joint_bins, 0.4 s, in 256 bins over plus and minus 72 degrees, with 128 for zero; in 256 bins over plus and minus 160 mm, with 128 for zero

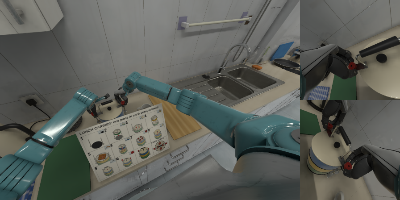R joints 61 17 -58 64 51 -57 3, 610 -85 188, 0 -1 -100, 83 56 -1, 24, tips 13 27 124, 24 66 125, 6 66 125. L joints 58 7 -58 67 13 -86 72, 600 94 187, -1 -1 -100, -90 -44 1, 26, tips 15 -26 124, 24 -67 125, 7 -68 125. Torso joints 436. Base. Head -26 45. Camera 105 -36 683, 64 -31 -70, -44 -90 0

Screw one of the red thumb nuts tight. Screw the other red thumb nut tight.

130 126 130 118 145 128 98 61 128 129 128 128 128 128 128 128 128 131 117 131 112 121 119 146 69 128 131 130 128 127 128 128 129 128 128 128 128 128 128 128
